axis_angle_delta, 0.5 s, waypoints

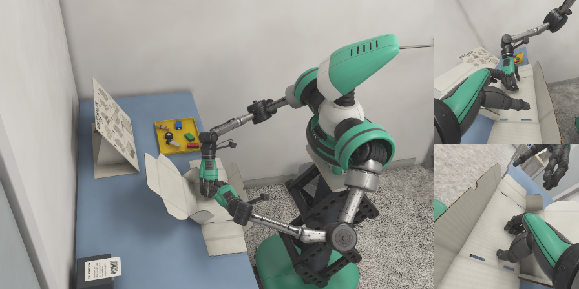R 494 -74 867, 2 0 -100, 14 99 0, 51, tips 15 14 124, 21 80 125, 4 81 125, -13 81 122, -27 83 109. L 470 92 967, -11 -48 -87, -31 85 -43, 94, tips 45 -6 125, 22 -117 119, 4 -114 124, -13 -111 121, -29 -105 102. Base. Camera 815 1210 2150, -20 -76 -62, -97 23 3

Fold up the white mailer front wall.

right position: -0.2 -0.2 -1.0; rotation: 0.36 0.72 -0.59 0.6; gripper: 5.6; thumb: 0.6 -0.5 0.0; index: 0.0 0.1 0.0; middle: 0.0 0.0 0.0; ring: 0.0 0.0 0.0; little: 0.0 0.1 0.0
left position: 0.1 0.0 -0.1; rotation: 0.13 0.59 0.80 0.2; gripper: 2.8; thumb: 1.5 -9.5 -4.8; index: 0.3 -2.2 -1.7; middle: 0.1 -3.8 -2.1; ring: -0.5 -3.1 -1.9; little: -1.0 -1.5 -1.3
base: 0.0 0.0 0.0
